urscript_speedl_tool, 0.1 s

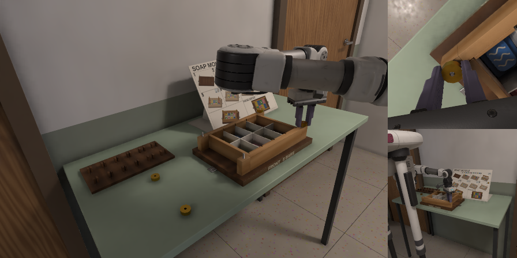R 355 360 743, 1 100 1, -99 1 -14, 25. Base. Camera 445, -3 44 90, 100 7 0

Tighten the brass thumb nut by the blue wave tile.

speedl(in_tool([0.000, 0.000, 0.000, 0.00, 0.00, 0.00]), a=5)
rq_move(167)
set_base([0.000, 0.000, 0.00])
